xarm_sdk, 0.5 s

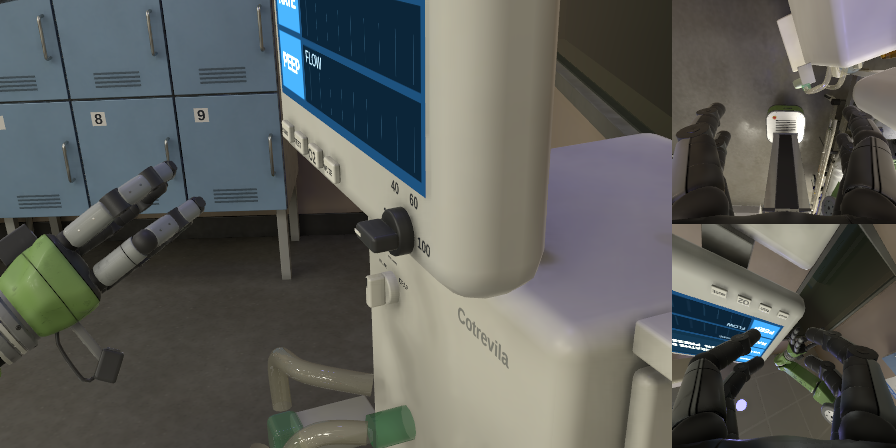R 531 -238 1110, 72 58 38, -38 79 -49, 50, tips 19 -33 147, 18 33 147, -18 33 147, -18 -33 146. L 637 34 1245, 0 0 -100, 0 -100 0, 126, tips 18 74 147, 18 -74 147, -18 -74 147, -18 74 147. Camera 710 -836 1339, -6 92 -39, 100 4 -5
right.set_servo_cartesian([530.8, -238.4, 1110.1, -52.2, 51.7, -19.8])
right.set_gripper_position(337)
right.move_thumb(18.6, -33.4, 147.1)
right.move_index(18.4, 32.5, 146.6)
right.move_middle(-18.4, 32.7, 146.5)
right.move_ring(-18.4, -33.0, 146.5)
left.set_servo_cartesian([637.5, 33.8, 1244.7, -179.9, 0.1, 0.0])
left.set_gripper_position(850)
left.move_thumb(18.4, 74.0, 146.6)
left.move_index(18.4, -74.1, 146.5)
left.move_middle(-18.4, -74.1, 146.5)
left.move_ring(-18.4, 74.1, 146.5)

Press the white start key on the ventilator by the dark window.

finish()
